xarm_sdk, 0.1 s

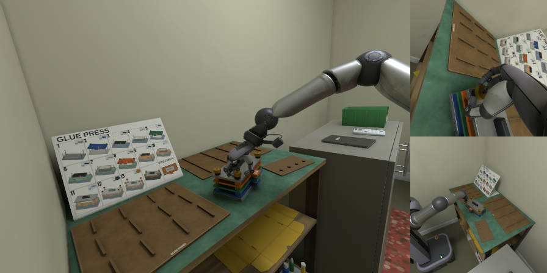R 528 22 90, 0 0 -100, 57 82 0, 18, tips 14 18 90, 14 61 91, 5 36 62, -9 34 55. Base. Camera 156 427 366, 77 -59 -24, -62 -78 -10
arm.set_servo_cartesian([527.9, 21.6, 90.3, 180.0, 0.2, 145.4])
arm.set_gripper_position(191)
arm.move_thumb(13.8, 17.9, 90.5)
arm.move_index(14.0, 60.7, 91.3)
arm.move_middle(5.5, 36.4, 62.3)
arm.move_ring(-8.8, 34.1, 55.4)
base.move(0.0, 0.0, 0.0)

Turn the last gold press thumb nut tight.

arm.set_servo_cartesian([552.2, 10.4, 89.7, 180.0, 0.0, 145.3])
arm.set_gripper_position(185)
arm.move_thumb(14.5, 17.8, 90.8)
arm.move_index(13.9, 60.6, 91.2)
arm.move_middle(5.5, 37.1, 62.1)
arm.move_ring(-8.7, 34.1, 55.5)
